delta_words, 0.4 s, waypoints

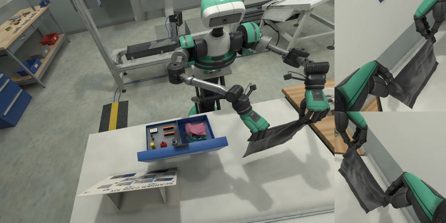R 303 646 333, 12 98 -16, 62 -20 -76, 0, tips 14 38 124, 21 50 125, 4 49 126, -13 47 121, -27 49 109. L 516 645 390, -4 98 -21, 14 21 97, 0, tips 16 -40 123, 21 -54 125, 4 -55 125, -12 -51 121, -28 -52 109. Base. Camera 1781, -11 78 61, 99 14 0

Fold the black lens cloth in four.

R right 8 down 2 near 33 tipnear 3 tipright 2t502514495i499489496m500495497r500500500l500500500 L right 9 down 1 near 34 tipnear 4 tipleft 1t501491497i500506498m500503499r500500500l500500500 B500500500
